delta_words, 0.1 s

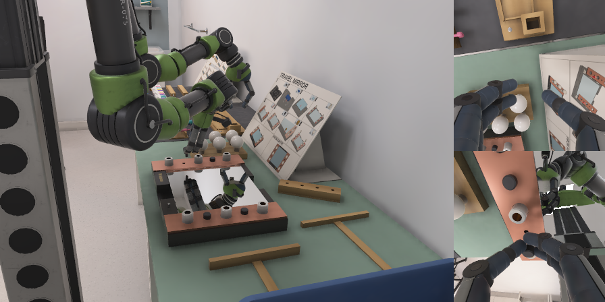R -97 410 1047, -32 94 11, 14 16 -98, 2, tips 0 -13 145, 12 1 144, -12 12 147. L 48 353 1360, 0 100 0, 100 0 4, 33, tips 0 25 145, 12 -24 147, -12 -24 146. Base. Camera 505, 1 37 93, 100 -3 0

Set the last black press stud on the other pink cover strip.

R left 9 down 18 away 9 tipaway 1 tipleft 1 close 2t500506498i500500500m500490496 L right 0 close 1t500500500i500499500m500500500 B500500500
